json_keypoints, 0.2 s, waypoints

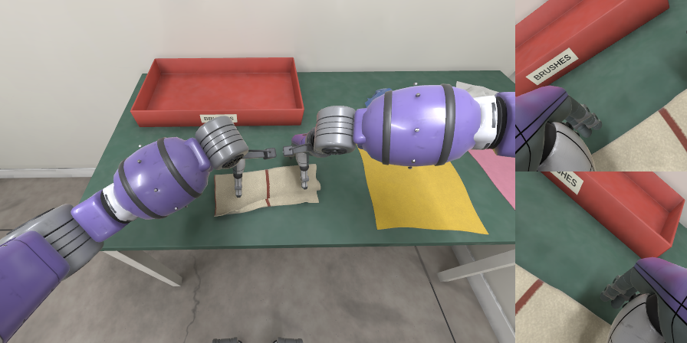R 489 -111 60, -15 -2 -99, 98 14 -16, 96, tips 15 -9 124, 21 102 125, 3 102 125, -12 102 122. L 466 53 60, -15 -2 -99, -98 -13 15, 95, tips 15 8 124, 21 -102 125, 4 -102 126, -12 -103 122. Base. Head 0 55. Camera 139 0 548, 57 0 -82, 0 -100 0
{"right": {"points": [507.3, -108.0, 178.6, 432.2, -118.6, 69.2, 545.3, -102.8, 51.1], "thumb": [14.9, -8.6, 124.1], "index": [21.1, 102.0, 125.4], "middle": [3.5, 102.0, 125.3], "ring": [-12.2, 102.4, 121.7]}, "left": {"points": [484.3, 55.7, 178.7, 409.6, 45.8, 69.0, 522.4, 61.0, 51.3], "thumb": [15.0, 8.4, 124.2], "index": [21.1, -102.1, 125.4], "middle": [4.1, -101.6, 125.8], "ring": [-12.4, -102.9, 121.8]}, "base": [0.0, 0.0, 0.000], "head": [-0.002, 0.961]}

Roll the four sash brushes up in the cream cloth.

{"right": {"points": [507.2, -107.9, 172.7, 432.1, -118.6, 63.1, 545.4, -102.8, 45.1], "thumb": [15.0, -8.0, 124.4], "index": [21.1, 102.2, 125.8], "middle": [3.5, 101.4, 125.2], "ring": [-12.1, 101.8, 121.6]}, "left": {"points": [484.3, 55.6, 172.7, 409.7, 45.7, 63.0, 522.4, 61.1, 45.3], "thumb": [15.0, 8.5, 124.5], "index": [21.1, -102.0, 125.5], "middle": [4.2, -101.0, 125.7], "ring": [-12.4, -103.1, 121.7]}, "base": [0.0, 0.2, 0.000], "head": [0.001, 0.961]}
